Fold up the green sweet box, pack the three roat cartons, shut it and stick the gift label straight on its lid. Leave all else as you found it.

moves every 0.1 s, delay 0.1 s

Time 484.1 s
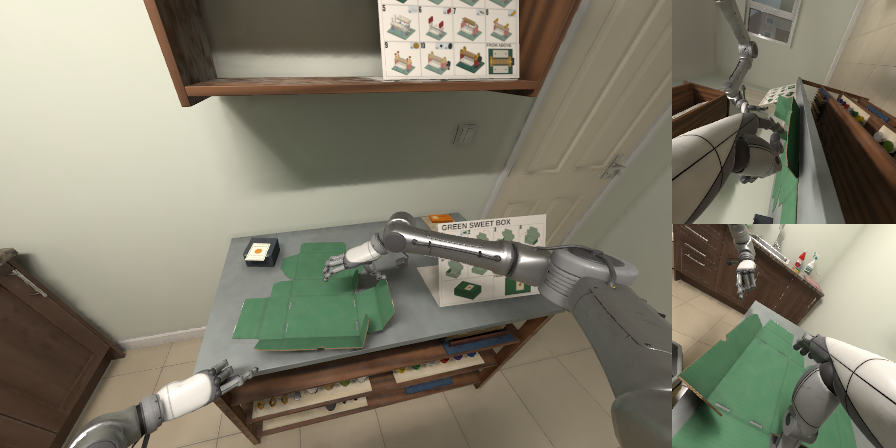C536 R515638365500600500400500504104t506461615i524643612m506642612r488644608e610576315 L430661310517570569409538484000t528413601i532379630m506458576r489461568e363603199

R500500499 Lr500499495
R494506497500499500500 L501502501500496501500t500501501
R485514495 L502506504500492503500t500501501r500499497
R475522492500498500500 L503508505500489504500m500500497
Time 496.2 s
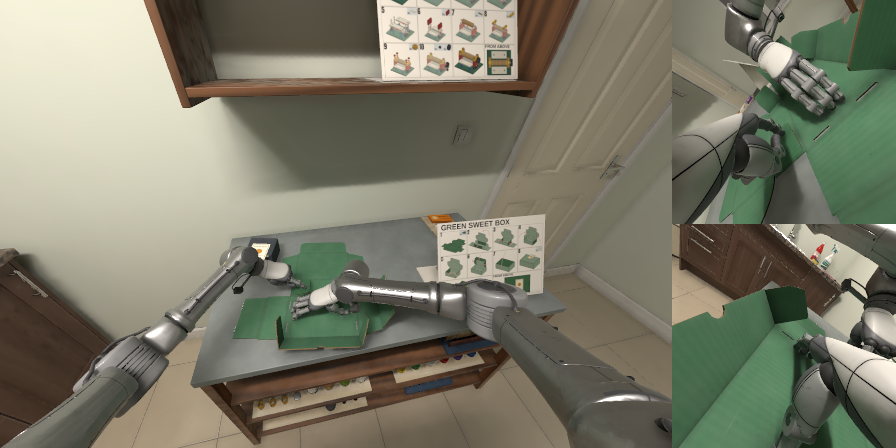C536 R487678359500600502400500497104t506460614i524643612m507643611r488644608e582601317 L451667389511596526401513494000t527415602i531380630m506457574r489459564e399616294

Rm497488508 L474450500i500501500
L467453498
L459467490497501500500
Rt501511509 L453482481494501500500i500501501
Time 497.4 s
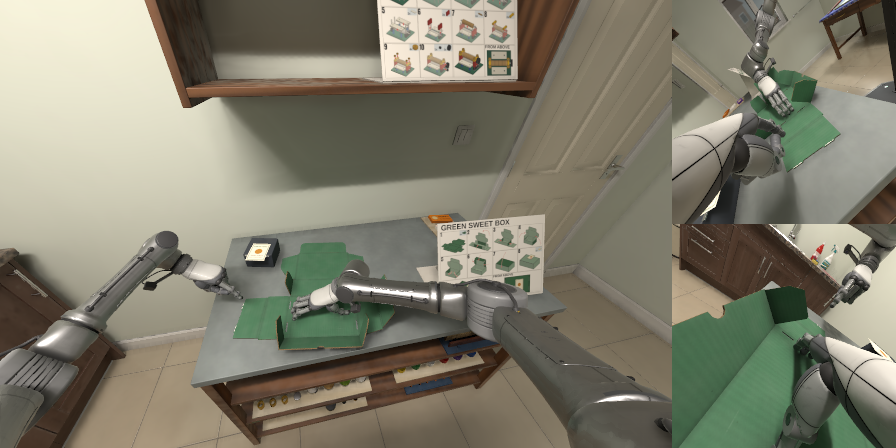C536 R487678360500600502400500497104t506460614i524642612m506643612r488644608e582601318 L398662365511599501401511497000t527415602i531382631m506457574r489459564e373603283

L488542494
L497530498
Rt501512509 L501519500e505502505
L501514501
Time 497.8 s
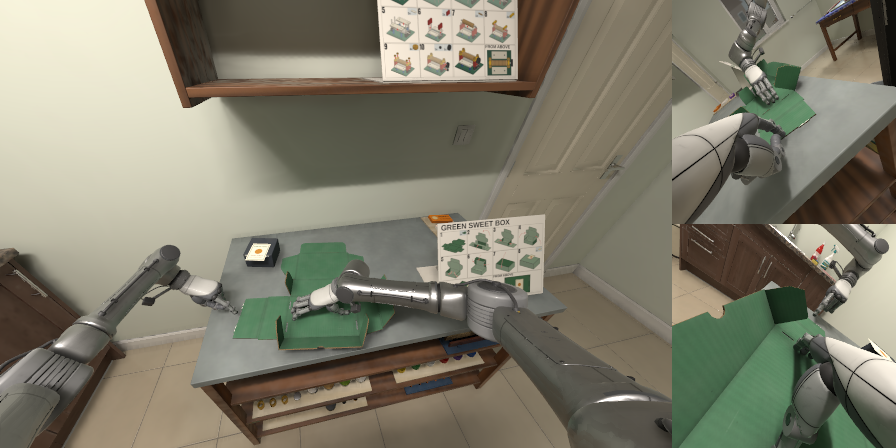C536 R487678360500600502400500497104t506460614i524642612m506643612r488644608e582601317 L396674364510600500401510497000t527415602i531382631m506457574r489459564e377606285

Rm498487508 L503508501
L505505501
L506502500
L506501500
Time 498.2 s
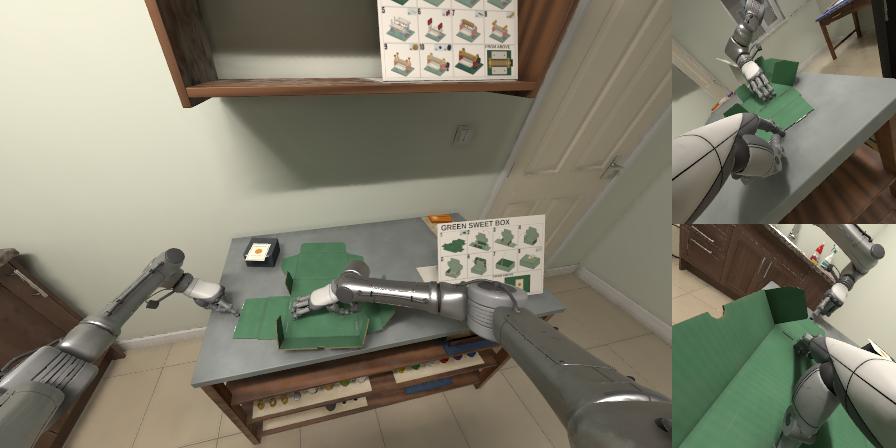C536 R487678360500600502400500497104t506460614i524642612m507643612r488644608e582601317 L398675364510600500401510497000t527415602i530383632m506457574r489459564e378606285

L505500500
Rt501512510 L505501501i501498499
hold
hold
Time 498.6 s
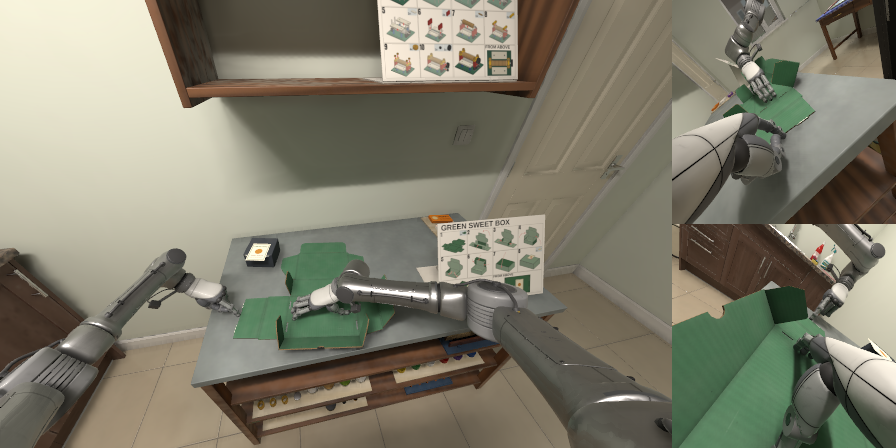C536 R487678360500600502400500497104t506460614i524642612m507643612r488644608e582601318 L399675364510599500401510497000t527415602i530386633m506457574r489459564e378607285

Li501494498
Li501493497
Rt501513510m497487508 Li501492497
L502500501500500499500i502491496
L502498500500500498500
L502496500500500496500i502491496
L503494500500500495500
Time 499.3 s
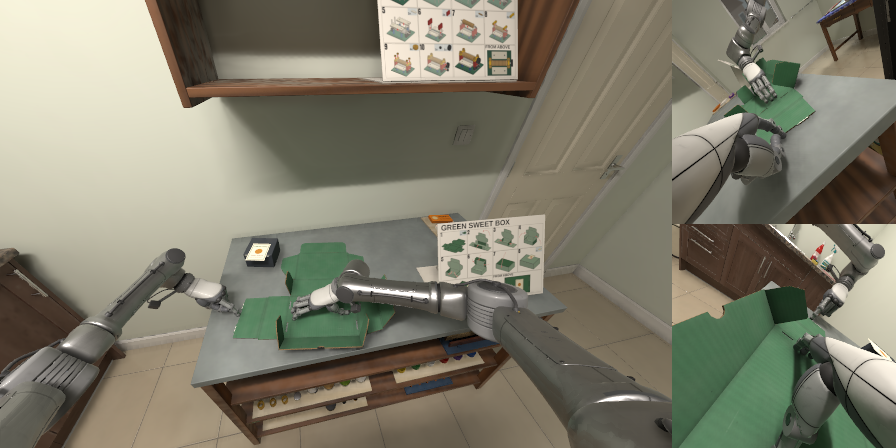C536 R487678360500600502400500497104t506460614i524642612m507643612r488644608e582601317 L399674364513599500401513497000t527415602i530386632m506457574r489459564e378606285

L504491501500500494500
L507487501500500495500i502491497
L510483501500500496500i502490497
L513480501i502489496
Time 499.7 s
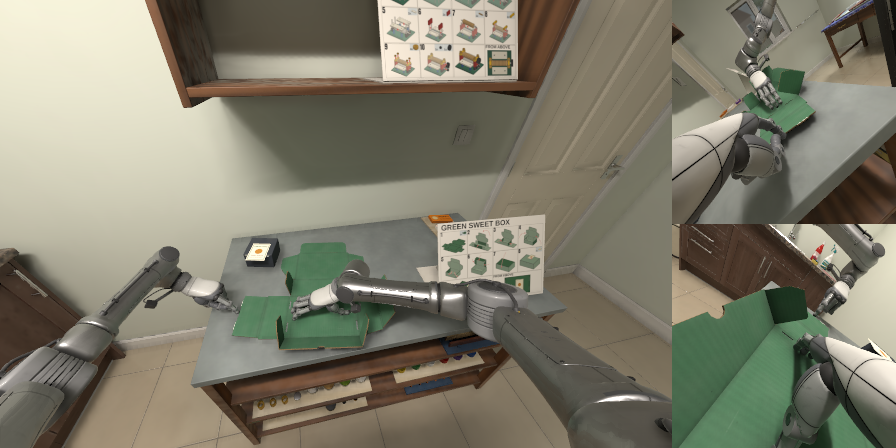C536 R488678360500600502400500497104t506460614i524642612m507643612r488644608e583601317 L401669364520598501402520497000t527415602i531387632m506457574r489459564e377606284

L517479501500500500500i502487496
L519481501499500502500i502487495
Rt501514510 L521484501499500504500i502486495
L520487501500501505500i502487495
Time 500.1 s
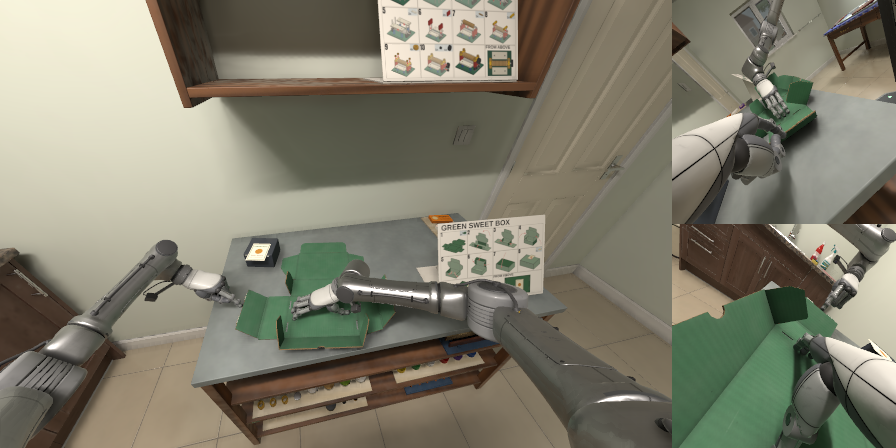C536 R488678360500600502400500497104t506460614i524642612m506643612r488644608e583601318 L406662365519598500402519497000t527415602i531381631m506457574r489459564e375605283

L506491500500501504500
Rt501514511 L486495500500500503500i499503501
L474508500500499503500i499507503
L472523500i499507503
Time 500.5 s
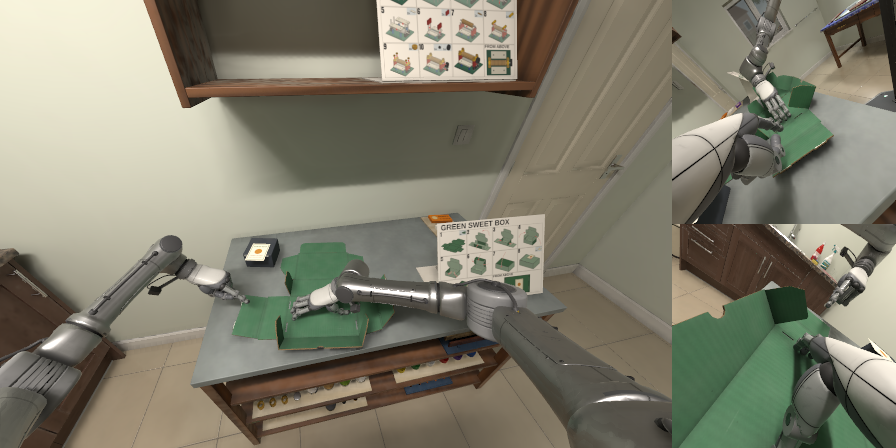C536 R487678360500600502400500497104t506460614i524642612m506643612r488644608e582601318 L405659364514599500401514497000t527415602i532374628m506457574r489459564e373603282

L482534500i499506502
L494536500500500499500
L511530501500500495500
L523521501500500491500
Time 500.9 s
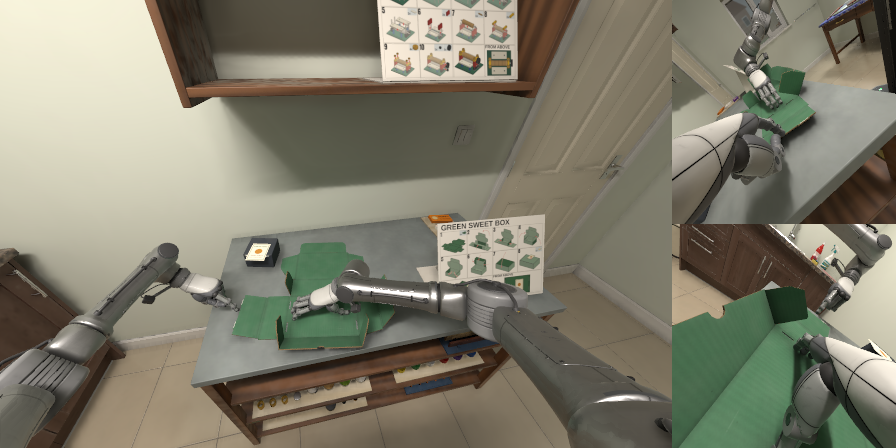C536 R487678360500600502400500497104t506460614i524642612m506643612r488644608e582601317 L399672364515599500401515497000t527415602i531382631m506457574r489459564e378607285

Rm498486508 L529515502500500487500
L527511501501500485500i500501501
L523507501501500486500
L518502501500500489500i500500501
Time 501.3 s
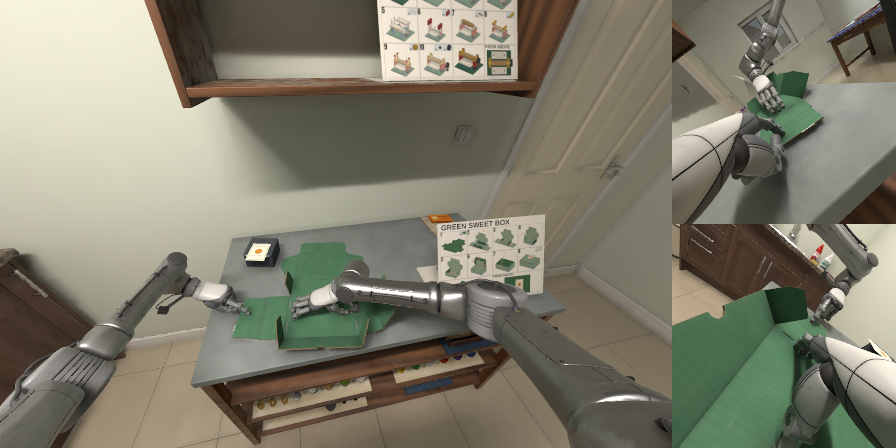C536 R487678360500600502400500497104t506460614i524642612m507643612r488644608e582601317 L411678364535594501406535497000t527415602i531382631m506457574r489459564e385611288

Rt501515511m497486508 L514494501500500494500
L511488501
L509485500i500500499
L508483501
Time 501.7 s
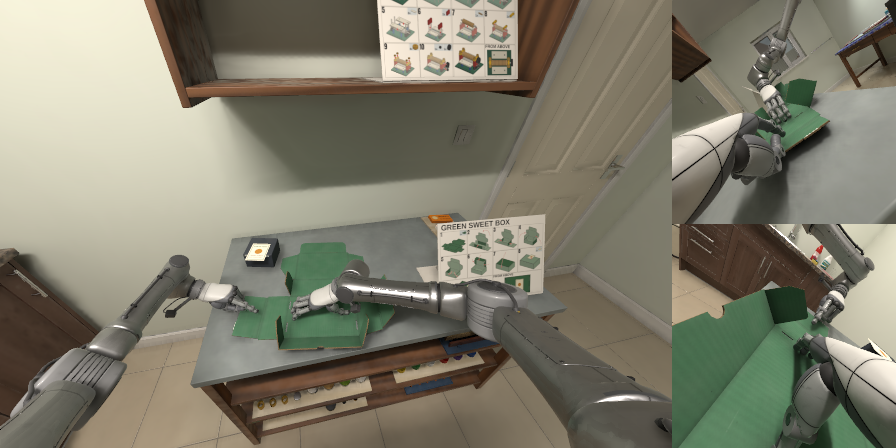C536 R487678360500600502400500497104t506460614i524642612m507643612r488644608e582601317 L416674365540592501408540497000t527415602i531381632m506457573r489459564e385613286

L509482501500500501500e491496495
L511481501500500503500
L513481500499500505500
L513482501499500506500
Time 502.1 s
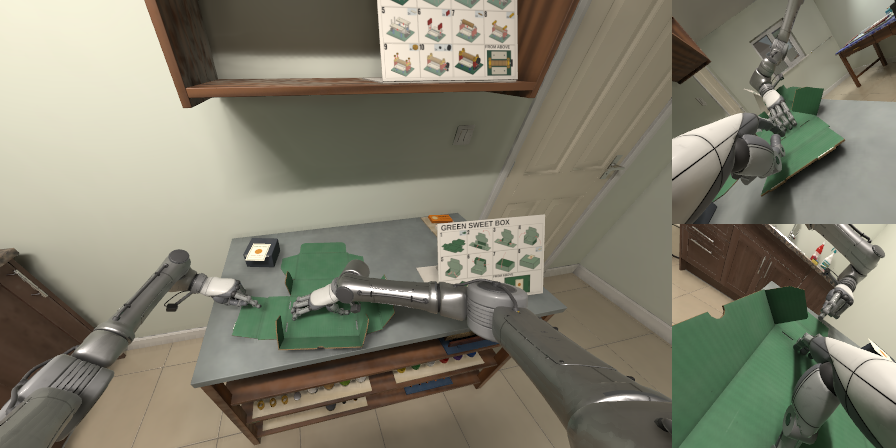C536 R487678360500600502400500497104t506460614i524642612m506643612r488644608e582601317 L420667365537593501407537497000t527415602i531381631m506457573r489459564e381611283

L510488501500500504500
L504496501500500502500
hold
hold
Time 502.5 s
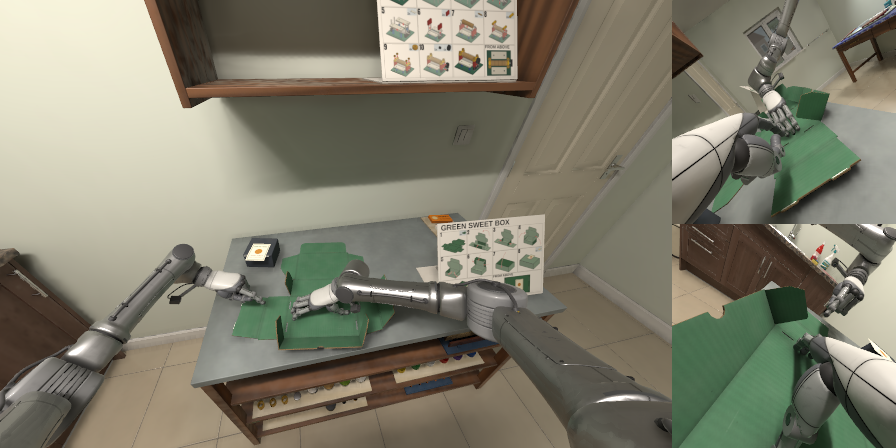C536 R487678360500600502400500497104t506460614i524642612m506643612r488644608e582601318 L423663365532595501405532497000t527415602i531381631m506457573r489459564e380611283

hold
Rt501516512
L500500502
L500501503
L500501502
hold
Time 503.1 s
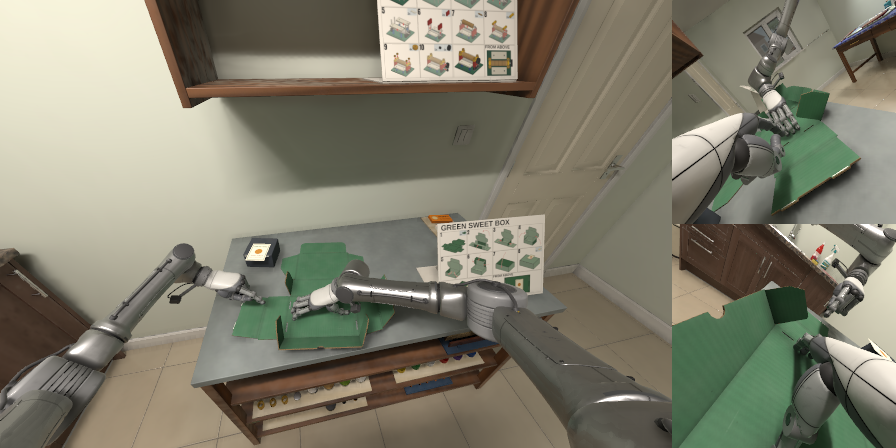C536 R487678360500600502400500497104t506460614i524642612m506643612r488644608e582601318 L423663365532595500405532497000t527415602i531381631m506457573r489459564e380610283

hold
L490501499504499500500
L479502497507498499500
L468504494510496498500
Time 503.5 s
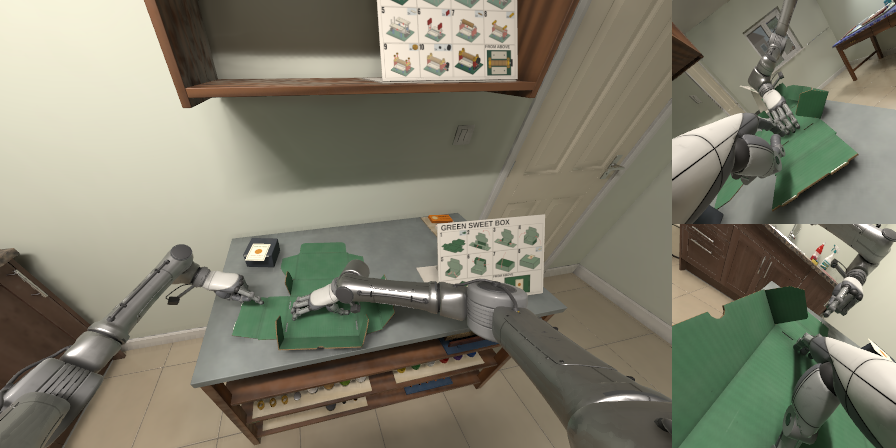C536 R487678359500600502400500497104t506460614i524642612m506643612r488644608e582601317 L418663365532594506405533497000t527415602i531381631m506457573r489459564e378611280

L462506493512495497500
L459511494513495497500
L460517496512496496500
L467527498508497495500
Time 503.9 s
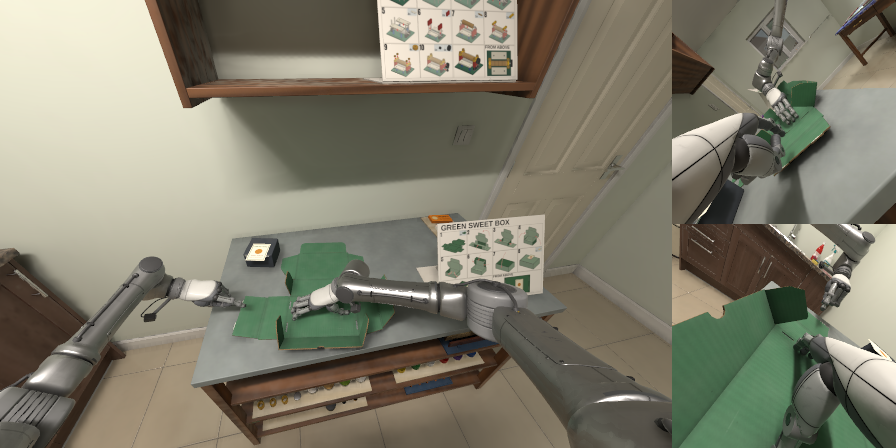C536 R487678360500600502400500497104t506460614i524642612m506643612r488644608e582601318 L403667363536590524407538497000t527415602i531381631m506457573r489459564e375613272

L476533499505498494500
L491530500502499496500
Rt502517512 L503521500
L515511500
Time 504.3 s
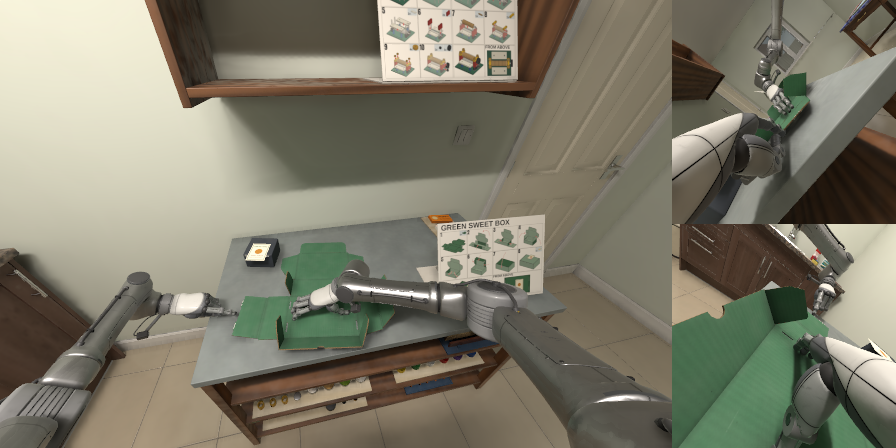C536 R487678360500600502400500497104t506460614i524642612m507643612r488644608e582601317 L397678363541586529410544498000t527415602i531381631m506457573r489459564e379615276

L523504501
L528501502
L529500501e502508492
L529499501
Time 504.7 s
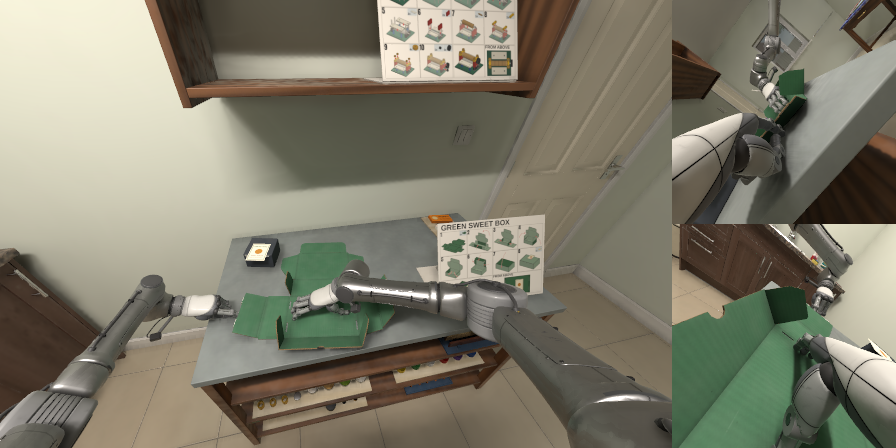C536 R487678360500600502400500497104t506460614i524642612m506643612r488644608e582601318 L408680363541587529410543497000t527415602i531382631m506457573r489459564e381618273

L527498501i500500501
L521494502499501499500
L515490502497501499500
L509487502496502500500i500499499
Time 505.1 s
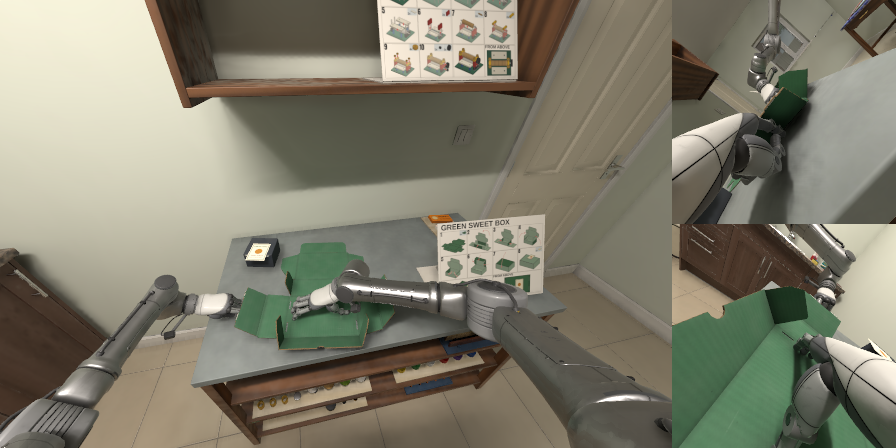C536 R487678360500600502400500497104t506460614i524642612m506643612r488644608e582601318 L416677364541587527410544497000t527415602i531382632m506457573r489459564e382620271

L506486501496502501500i500500499
Rt502517513 L505484502496502502500i500498499
L506483502495502503500
L508482502494502504500i500497499
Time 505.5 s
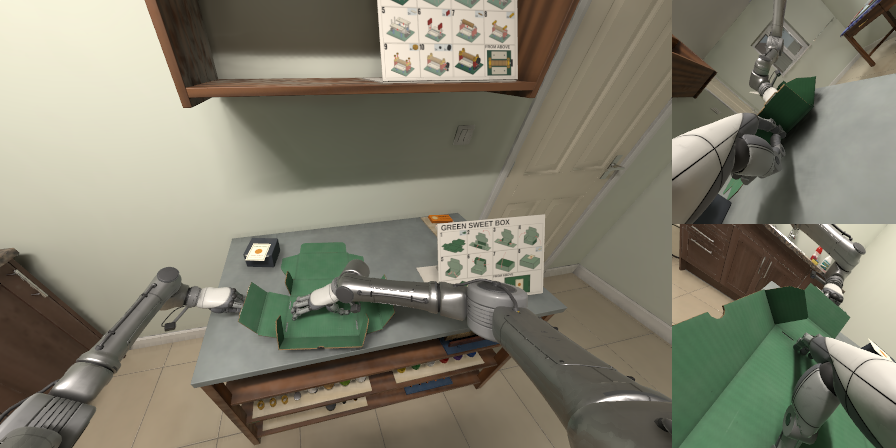C536 R487678360500600502400500497104t506460614i524642612m506643612r488644608e582601318 L419670364539590519408540497000t527415602i531383632m506457573r489459564e380617273

L510482502494502505500i500497499
L511482502494502505500i500496498
Rt502518513m498485508 L511483502493503506500
L507489502i500496498
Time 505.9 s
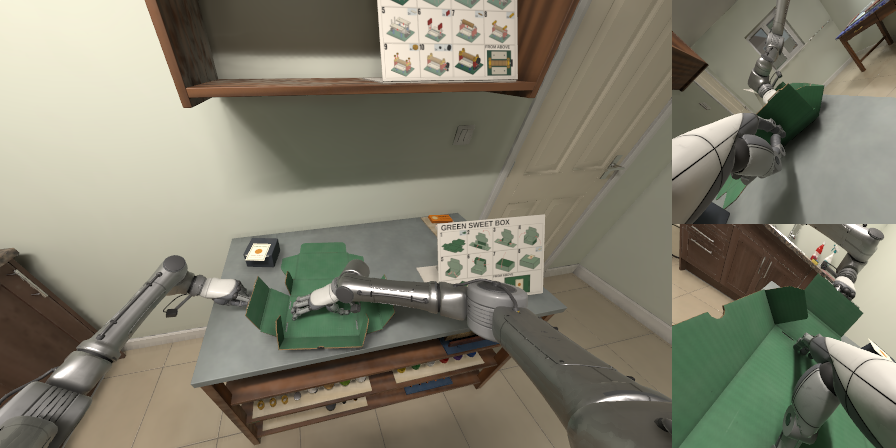C536 R487678360500600502400500497104t506460614i524642612m506643612r488644608e582601318 L423663364532594510405532498000t527415602i531382631m506457573r489459564e378614276

hold
L501500500
Li501497499
L502499500499500500500
L509493501497500503500
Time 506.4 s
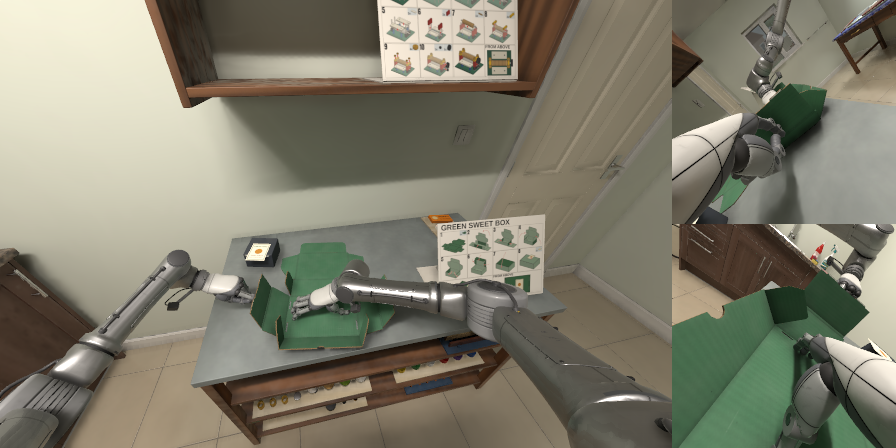C536 R487678360500600502400500497104t506460614i524642612m507643612r488644608e582601317 L423663364532594509405532497000t527415602i531381631m506457573r489459564e378613277

L516485502495501506500
L522482503495502508500m500500497
L524483503495502509500
L525486502496501509500
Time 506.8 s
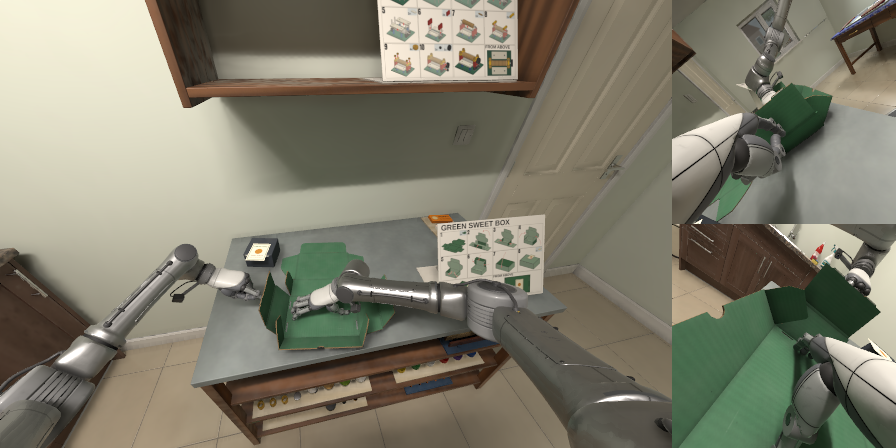C536 R487678360500600502400500497104t506460614i524642612m507643612r488644608e582601318 L430656364522598502402522497000t527415602i531381631m506457573r489459564e378610282

L523487501498500508500e501492511
L507482501499500507500m500500497
L488474500500500506500i500498500
L479467500500500504500
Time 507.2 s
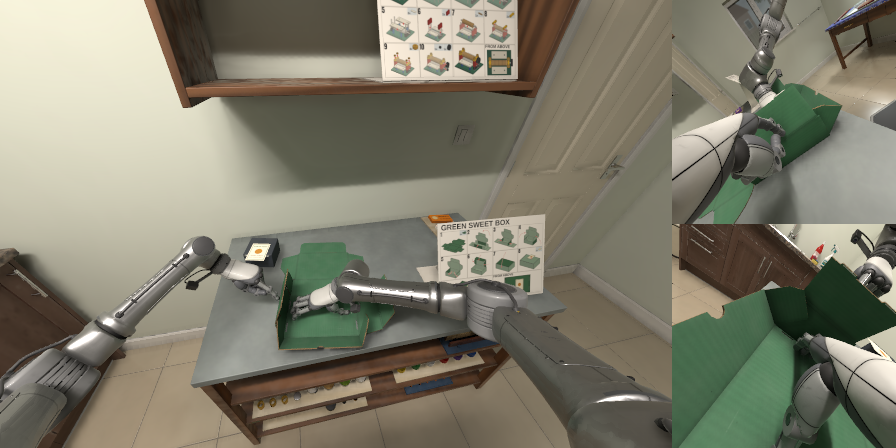C536 R487678360500600502400500497104t506460614i524642612m507643612r488644608e582601317 L434650364512599500401512497000t527415602i532380630m505457571r489459564e376605285

Rt502519513 L482464501
L496462505500500501500m501500498
L511464512501500502500i500501500
Rm497486508 L525476521501500504500
